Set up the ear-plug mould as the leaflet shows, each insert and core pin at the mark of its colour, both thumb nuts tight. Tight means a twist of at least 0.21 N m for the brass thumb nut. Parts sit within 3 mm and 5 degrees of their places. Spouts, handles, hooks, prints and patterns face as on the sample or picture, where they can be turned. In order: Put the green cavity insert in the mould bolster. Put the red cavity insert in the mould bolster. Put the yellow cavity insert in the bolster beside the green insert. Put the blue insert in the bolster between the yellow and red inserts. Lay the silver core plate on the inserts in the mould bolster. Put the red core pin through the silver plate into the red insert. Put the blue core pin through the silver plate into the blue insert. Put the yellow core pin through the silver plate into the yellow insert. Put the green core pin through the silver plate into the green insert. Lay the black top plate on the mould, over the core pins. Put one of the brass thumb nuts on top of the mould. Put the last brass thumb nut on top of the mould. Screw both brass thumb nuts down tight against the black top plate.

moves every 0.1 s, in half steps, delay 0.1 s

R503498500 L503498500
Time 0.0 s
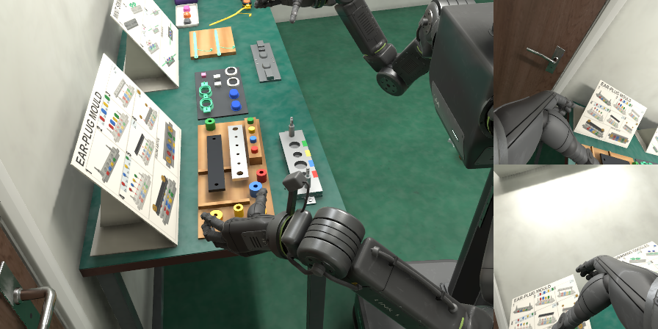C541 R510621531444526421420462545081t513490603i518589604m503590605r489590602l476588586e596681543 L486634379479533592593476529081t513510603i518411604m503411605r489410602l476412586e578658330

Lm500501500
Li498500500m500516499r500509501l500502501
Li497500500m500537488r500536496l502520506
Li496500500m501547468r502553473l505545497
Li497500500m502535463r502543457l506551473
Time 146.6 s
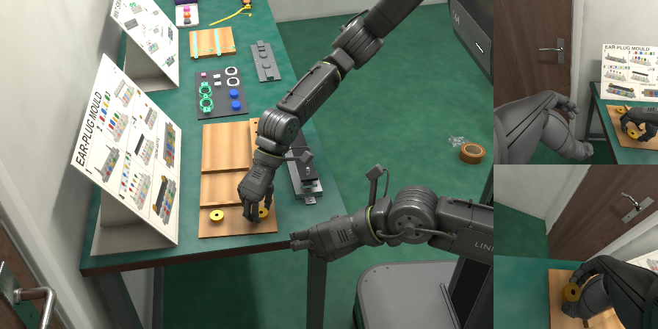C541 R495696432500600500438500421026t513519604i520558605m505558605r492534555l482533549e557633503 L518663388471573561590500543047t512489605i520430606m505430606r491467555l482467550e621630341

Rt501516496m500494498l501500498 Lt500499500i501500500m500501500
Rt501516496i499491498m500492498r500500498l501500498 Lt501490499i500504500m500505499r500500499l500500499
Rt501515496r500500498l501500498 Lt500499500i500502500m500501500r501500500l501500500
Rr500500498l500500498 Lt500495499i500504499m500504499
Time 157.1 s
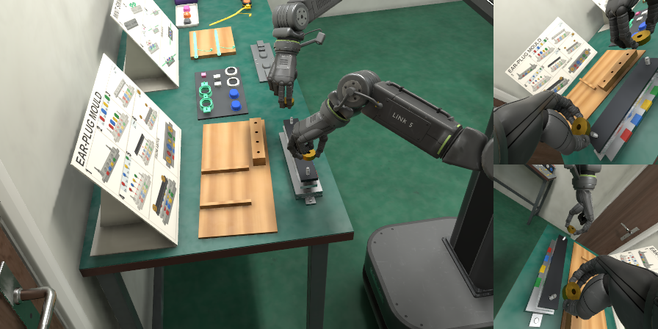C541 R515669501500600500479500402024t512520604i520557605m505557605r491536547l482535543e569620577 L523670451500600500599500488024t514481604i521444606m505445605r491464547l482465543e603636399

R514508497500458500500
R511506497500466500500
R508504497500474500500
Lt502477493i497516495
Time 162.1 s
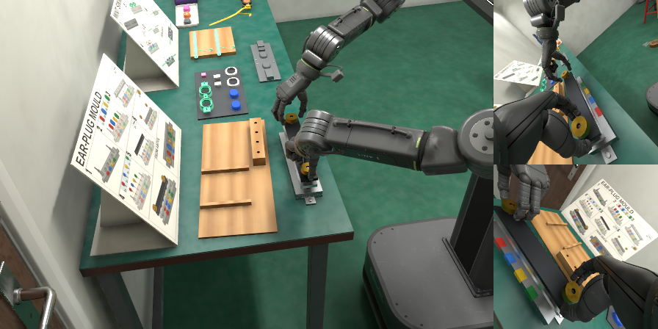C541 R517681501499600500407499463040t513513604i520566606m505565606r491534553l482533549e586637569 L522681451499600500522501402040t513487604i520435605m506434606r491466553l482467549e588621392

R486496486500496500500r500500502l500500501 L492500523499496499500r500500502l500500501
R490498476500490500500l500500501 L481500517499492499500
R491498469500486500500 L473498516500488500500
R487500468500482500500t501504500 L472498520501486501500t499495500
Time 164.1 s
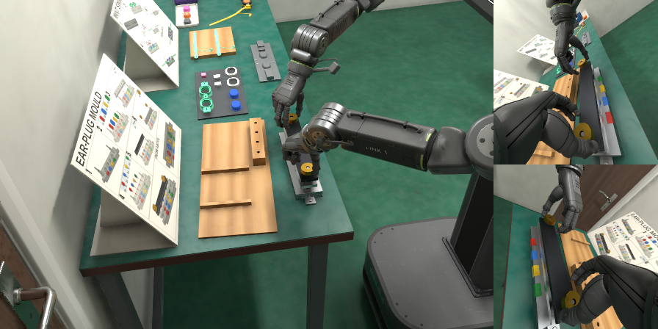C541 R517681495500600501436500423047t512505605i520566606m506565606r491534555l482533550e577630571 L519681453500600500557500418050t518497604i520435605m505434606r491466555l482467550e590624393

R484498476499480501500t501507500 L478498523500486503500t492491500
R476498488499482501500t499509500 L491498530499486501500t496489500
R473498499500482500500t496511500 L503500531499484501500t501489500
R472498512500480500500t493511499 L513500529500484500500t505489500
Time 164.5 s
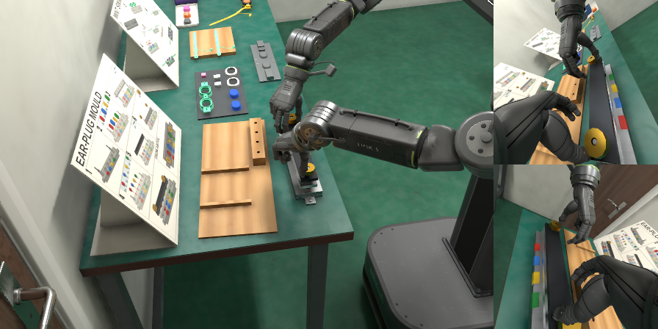C541 R514681491500600501444500417045t522507605i520566606m506565606r491534555l482533550e573629568 L515681456500600500564500423046t504493604i520435605m505434606r491466555l482467550e589625396

R478498523500480500500t488509499 L524500524500484500500t509491500
R488498536499480501500t487503499 L533500515500484500500t513495501
R505500538499480501500t487496500 L535500501500484500500t514501501
R520500536500480500500t491491501 L535500487500484500500t513507502
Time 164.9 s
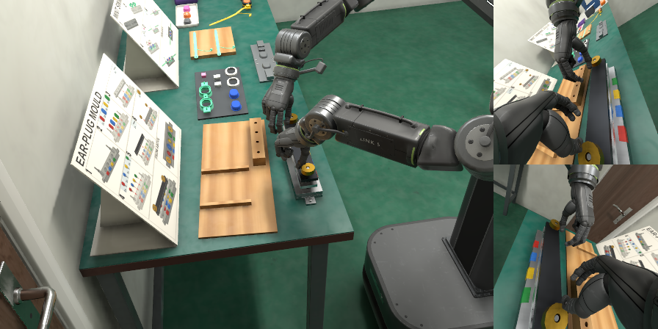C541 R510681494500600500454500411028t513525602i520566606m506565606r491534555l482533550e571626570 L517681459500600500570500429028t508475602i520435605m505434606r491466555l482467550e592627396

R532500525500480500500t495488502 L526502473500484500500t509512502
R538502512501480499500t500487502 L513502463500484500500t504514502
R538502495500480500500t504490501 L499504460500484500500t499514502
R535500484500480500500t506494501 L485502464500484500500t496512501
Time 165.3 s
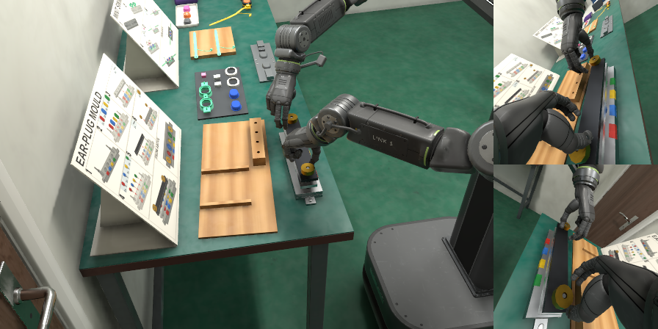C541 R515681498499600500465500406041t504512604i520566606m506565606r491534555l482533550e572625574 L521681456500600500577500436037t522484604i520435605m505434606r491466555l482467550e596627393

R526500475500480500500t507498501 L475500474500484500500
R516500469500480500500t507502501 L469500484500484500500t491502500e483496509
R504500467500480500500t505505500 L467498496500484500500t489497500
R492500468500482500500t503508500 L469498509499484501500t491492500
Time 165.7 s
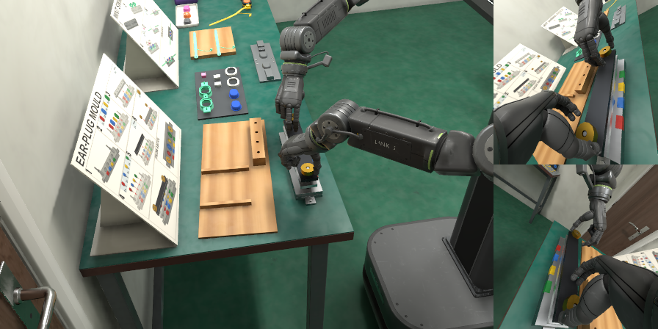C541 R519681494499600500476500403049t513504605i520566606m506565606r491534555l482533550e571625571 L517682451500600500582500443053t519500604i520435605m505434606r491466555l482467550e595627394

R481498476500482500500t500510499 L475498520499486501500t492487500
R473498488500480500500t497512499 L488500530500486500500t497485500
R470498502500480500500t493511499 L499500533500484500500t503484500
R471498516500480500500t489506500e476482485 L513500532500484500500t508486500
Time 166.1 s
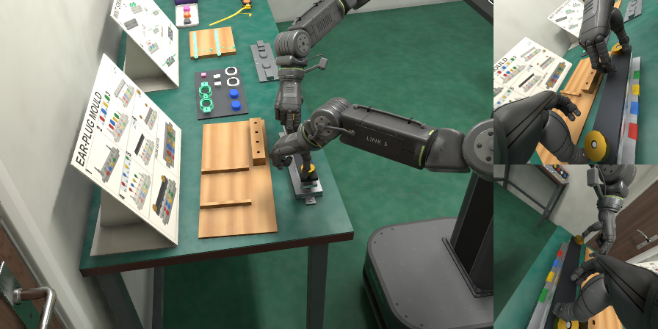C541 R517681490500600500487500401038t523515604i520566606m506565606r491534555l482533550e567625566 L513682453500600500587500450045t502492603i520435605m505434606r491466555l482467550e593629398

R481500529500480500500t489500500 L525500526500484500500t512491501
R492500537500480500500t489494501 L534500516500484500500t513497501
R508500538500480500500t492490501 L537500502500484500500t512504502
R520500536500480500500t496486502 L534500485499484501500t509509502
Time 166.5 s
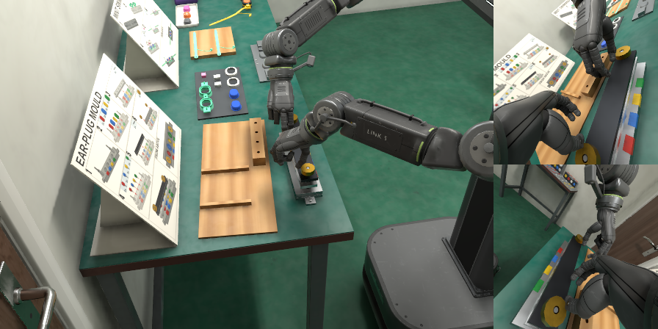C541 R513681493500600500498500400028t509525602i520566606m506565606r491534555l482533550e565622566 L516681457500600500591500458026t512473602i520435605m505434606r491466555l482467550e596632399

R530500526500480500500t501486502 L526502473499484501500t505513502
R538500512500480500500t505489502 L515502464500484500500t500514502
R540500499500482500500t508494501 L502502460500484500500t496514501
R536500485500482500500t507499500 L489502462500484500500t494512501
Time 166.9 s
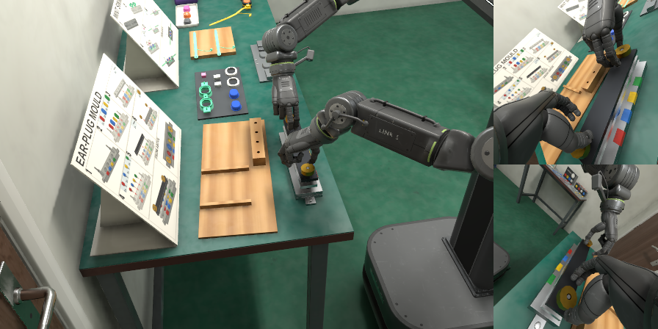C541 R518681498500600500510500401045t507508605i520566606m506565606r491534555l482533550e567622570 L520681454500600500594500467037t523484604i520435605m505434606r491466555l482467550e600632397

R526500475500480500500t506502500 L477502469500484500500t490507500
R514500469500480500500t504504500 L470500479500484500500t489501500
R514498469500480500500t502506500 L467500494500486500500t490495500
R521498473500480500500t499508500 L470498508499486501500t491489500
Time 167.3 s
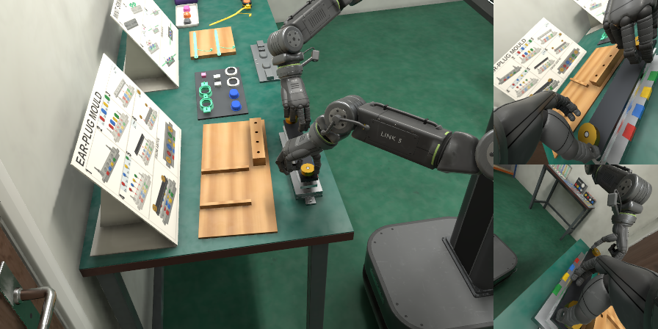C541 R522681494499600500521500402048t517505605i520566606m506565606r491534555l482533550e566623567 L516682449500600500597500476054t515501604i520435605m505434606r491466555l482467550e598633398

R524498492500480500500t496509500 L469498512499484501500t496486500
R522500526500480500500t496506500 L466498506499484501500t501484500
R508500552500482500500t498502500 L477498492500484500500t506485500
R487498560500482500500t499500500 L502498474500484500500t506491500
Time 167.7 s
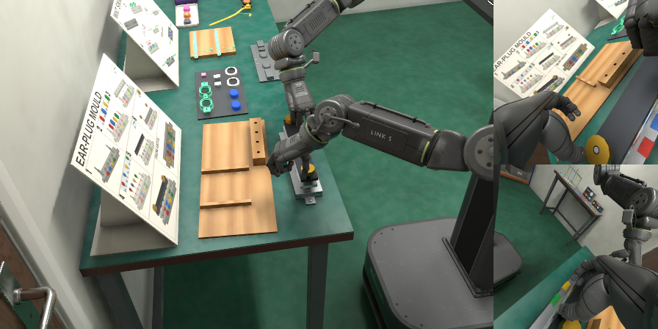C541 R526681494499600500533500405039t513514605i520566606m506565606r491534555l482533550e566623568 L511682450500600500599500484040t507487604i520435605m505434606r491466555l482467550e595633402

R468498547500480500500e479480493 L528496466500484500500t504500501
R454498522501480499500e463472470 L546498467499484501500t503504501
R456498505501484499500t500499500e461474463 L553500482499484501500
Re474482472 L557502502500484500500t501503500
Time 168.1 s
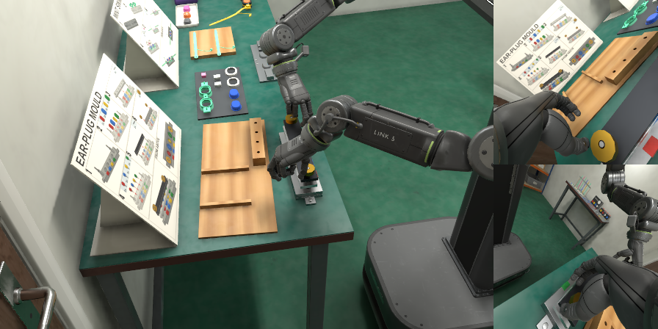C541 R520681501500600500543500410039t513514605i520566606m506565606r491534555l482533550e562619565 L515682445500600500600500494038t512485605i520435605m505434606r491466555l482467550e601635399

R489498500501496501500 L548500522500486500500
L535498536500486500500
L520498536500488500500
L510498527
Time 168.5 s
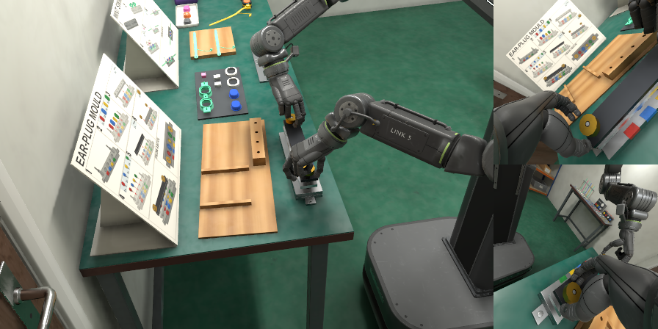C541 R518681501500600501546501411040t513513605i520566606m506565606r491534555l482533550e560618564 L522682448500600500600500502040t513487605i520435605m505434606r491466555l482467550e605638401

hold
hold
hold
hold
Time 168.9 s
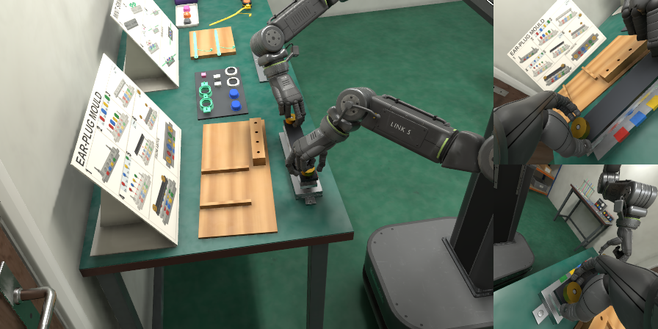C541 R517681501500600501546501411040t513513605i520566606m506565606r491534555l482533550e560618564 L522682451500600500600500505040t513487605i520435605m505434606r491466555l482467550e605638403

R505496491 L490500499
R510496481 L482500496
R519496483 L479500488
R527498490 L483500481
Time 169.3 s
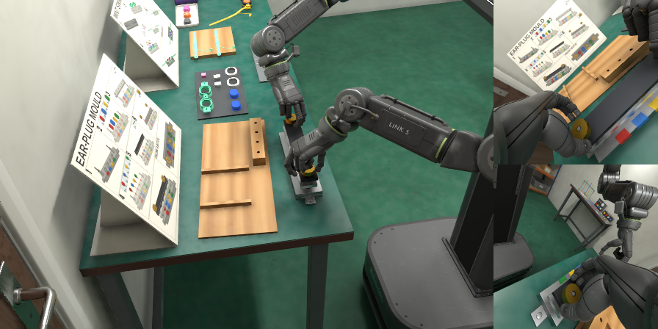C541 R518681499500600501546501411041t513512605i520566606m506565606r491534555l482533550e560618564 L521682450500600500600500505043t513490605i520435605m505434606r491466555l482467550e603638403

R531498491t500503500 L481498476t500496500
R529498484 L477498481t499493500
R522500474t501508500 L471498486t499490500
R512500467t500510500 L469498498t500487500
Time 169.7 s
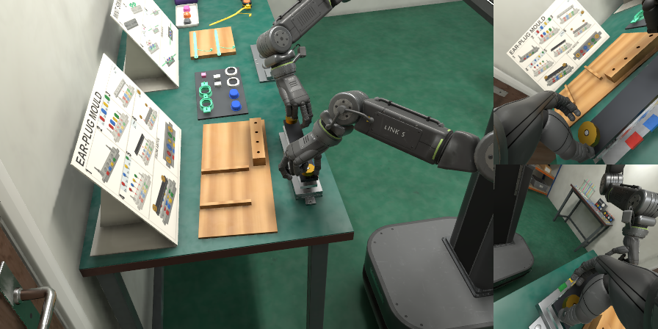C541 R523681498499600501546501411046t513506605i520566606m506565606r491534555l482533550e562619565 L517682447500600500600500505048t511495605i520435605m505434606r491466555l482467550e601637403

R499500466t498511499 L470498510t503486500
R487500468t495511499 L476498522t506487499
R476498476t492510499 L486498531t509490499e479500522
R467498488t489505499 L499500535t510496500e488502519
